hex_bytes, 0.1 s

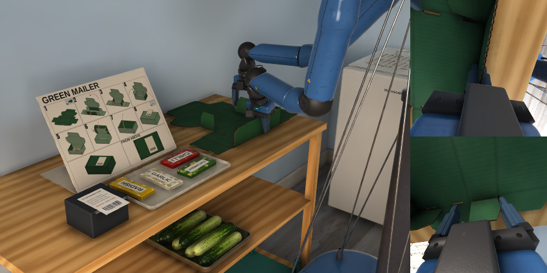R 163 691 1941, -1 100 0, -76 -1 65, 89. L 223 712 1756, 21 94 27, 77 1 -64, 7. Base. Camera 731, 0 39 92, 100 0 0

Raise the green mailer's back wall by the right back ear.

8007DB7D080080080010E800800800800800800F2F800800800
